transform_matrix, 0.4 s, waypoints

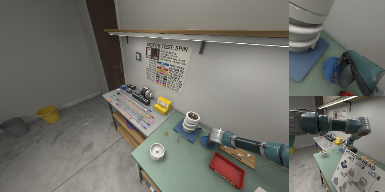R 524 -469 29, -1 -1 -100, 72 -69 0, 11, tips 18 28 107, 18 63 109, 7 45 62, -10 42 56, -22 42 51. Base. Head 0 35. Camera 141 -6 706, 82 0 -58, 0 -100 0
matrix: 0.693 0.720 -0.007 0.524 0.720 -0.693 -0.006 -0.469 -0.009 -0.001 -1.000 0.029; gripper: 0.011; thumb: 0.018 0.028 0.107; index: 0.018 0.063 0.109; middle: 0.007 0.045 0.062; ring: -0.010 0.042 0.056; little: -0.022 0.042 0.051
base: 0.000 0.000 0.000
head: 0.001 0.611

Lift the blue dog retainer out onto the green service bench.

matrix: 0.694 0.720 -0.004 0.524 0.720 -0.694 -0.007 -0.468 -0.008 0.001 -1.000 0.002; gripper: 0.000; thumb: 0.017 0.033 0.104; index: 0.019 0.054 0.105; middle: 0.007 0.044 0.063; little: -0.021 0.042 0.050
